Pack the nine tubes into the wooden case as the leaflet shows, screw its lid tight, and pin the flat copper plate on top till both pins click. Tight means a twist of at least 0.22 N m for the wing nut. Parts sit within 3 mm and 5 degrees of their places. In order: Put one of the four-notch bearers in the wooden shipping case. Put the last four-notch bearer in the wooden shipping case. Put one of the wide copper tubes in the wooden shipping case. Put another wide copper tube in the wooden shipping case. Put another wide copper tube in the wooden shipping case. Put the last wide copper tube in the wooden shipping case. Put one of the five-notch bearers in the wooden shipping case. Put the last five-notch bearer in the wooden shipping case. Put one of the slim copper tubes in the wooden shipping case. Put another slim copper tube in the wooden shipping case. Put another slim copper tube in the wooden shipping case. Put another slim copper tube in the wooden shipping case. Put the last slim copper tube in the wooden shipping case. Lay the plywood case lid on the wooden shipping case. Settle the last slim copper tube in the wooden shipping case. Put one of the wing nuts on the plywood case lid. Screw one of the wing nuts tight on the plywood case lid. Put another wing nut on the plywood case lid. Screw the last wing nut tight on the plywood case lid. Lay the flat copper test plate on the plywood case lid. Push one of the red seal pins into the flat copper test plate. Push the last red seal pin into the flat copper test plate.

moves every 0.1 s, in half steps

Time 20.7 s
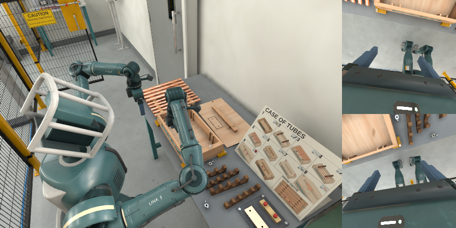C540 R491665407500600501535500406110e501643339 L443666460500600499536499407110e372621485

hold
R500494500 L500494500
R500482500e500482500 L500482500e500482500
R500464500e500464500 L500466500e500464500
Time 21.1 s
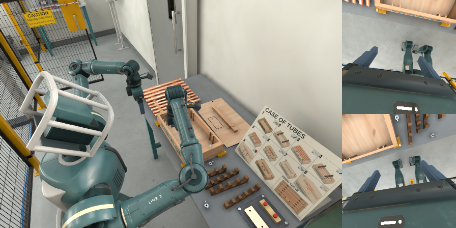C540 R491662407500600501535500406110e500641339 L443663460500600499536499407110e372619484

R500452500e500454500 L500454500e500454500
R500448500e499452502 L500446500e499452497
R500454500e499456502 L500452500e501456498
R500458500e500458500 L500460500e500460500
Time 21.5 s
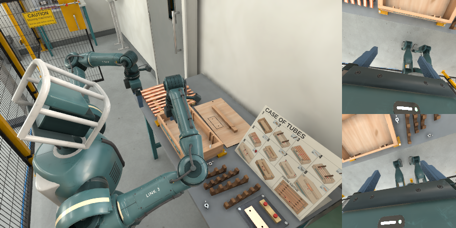C540 R491652406500600501535500406110e500631340 L443652460500600499536499407110e372609484

R500464500e501462498 L500466500e499462502
R500476500e502470497 L500476500e501468503
hold
L500500500
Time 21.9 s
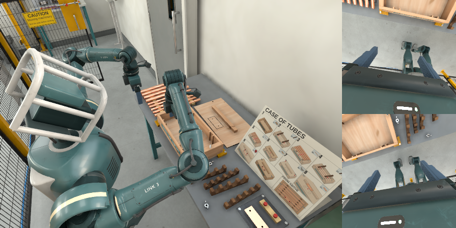C540 R491647406501600501535500406110e501625339 L443648460500600499536499407110e372603485

hold
hold
hold
E495502
E477508
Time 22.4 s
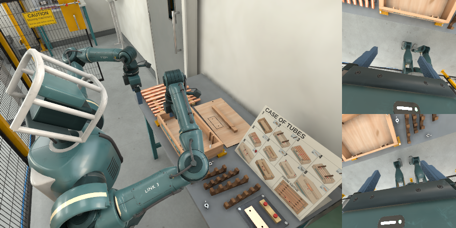C540 R491648407500600501535500406110e501625339 L443648460500600499536499407110e372603484

E456515
E445518
E456515
hold
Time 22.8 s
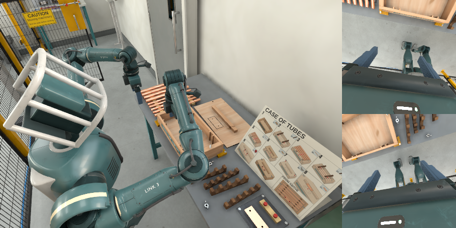C540 R491647407500600501535500406110e501625339 L443648460500600499536499407110e372603484

hold
hold
hold
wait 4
L499500504500498500500
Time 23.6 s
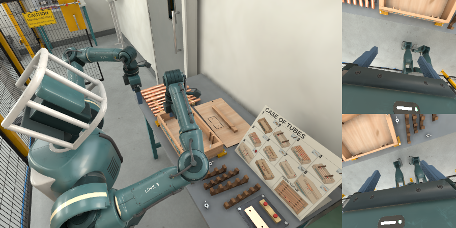C540 R491647407500600501535500406110e501625339 L443648460500600499536499407110e372603484

L495500509498496499500
L493500512499494497500e485510501
L492502516499492497500e481508499
L489504519499490497500e480516503
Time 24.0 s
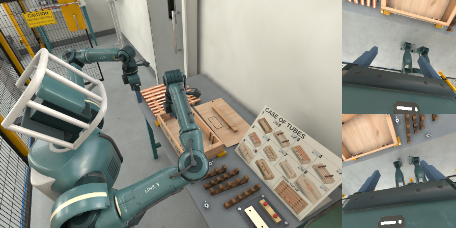C540 R491647407500600501535500406110e501625339 L442648462501600498540498408110e369605485

L485506522497490497500e477526504
L485508522495488496500e475530504
L485510522495488496500e477532504
L486512520493488497500e479534505
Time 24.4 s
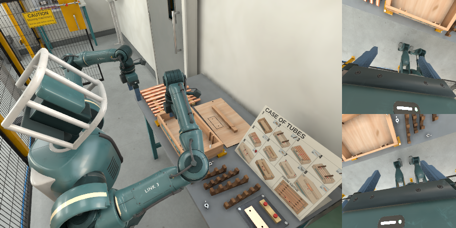C540 R491647407500600501535500406110e501625339 L438650467505600496548494412110e364612486

L489516519493490497500e483540506
L491520518493490497500e486546508
L493522512493492497500e488548508
L497522507491494496500e495548509
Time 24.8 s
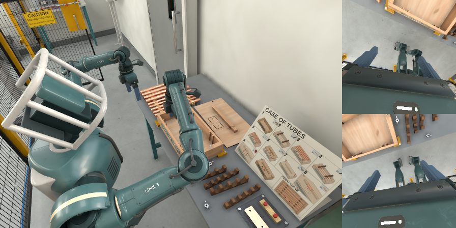C540 R491647407500600501535500406110e501625339 L436654471508599490554487417110e361622487

L503524503490496498500e507550511
L509526499492498499500e517550513
L515524495494502500500e525546514
L519522490496504500500e531542514
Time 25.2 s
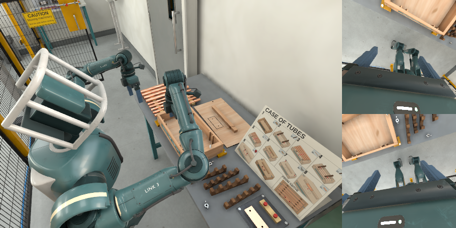C540 R491648407500600501535500406110e501625339 L437658472509598484556481419110e363632490

Re498498499 L523520485497506501500e536538513
L526516482500508500500e542532514
L529510481502510501500e546524513
Re498500499 L529510481503512503500e548514509
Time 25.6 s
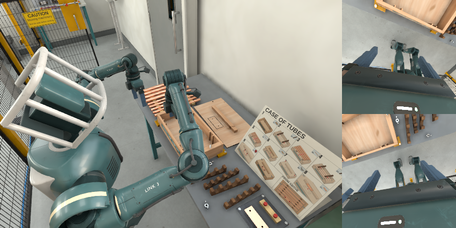C540 R491647407501600501535500406110e501625339 L442662468508598481552480417110e372639493

L528506483506512502500e548508508
L528502483507512503500e546502509
L526500482509510504500e545494506
L523496485512510502500e543490505
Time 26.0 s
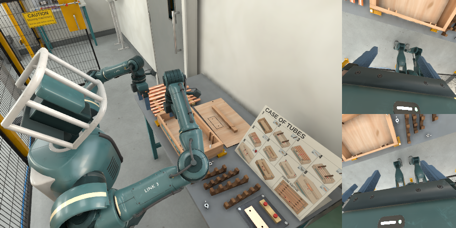C540 R491647407501600501535500406110e501624339 L449664464504599486544486411110e383640494

L522496487512510502500e539488504
L519494490512508502500e537486503
L515494493510506502500e532486501
Re500498500 L513494494510506502500e523484500
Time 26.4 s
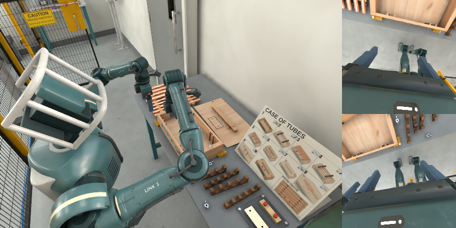C540 R491647407500600501535500406110e501624339 L452663462501600493539493408110e391637494

L510494495508504501500e520486499
L508494496508504501500e515490499
L505498498
L503498499
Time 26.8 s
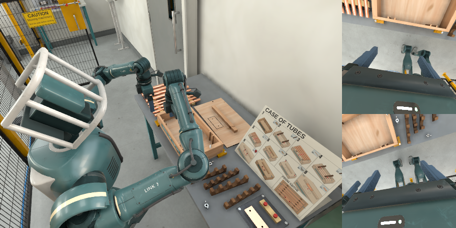C540 R491647406501600501535500406110e501624339 L455662461500600499536499407110e394634494

L502500501502500501500
hold
hold
hold
hold
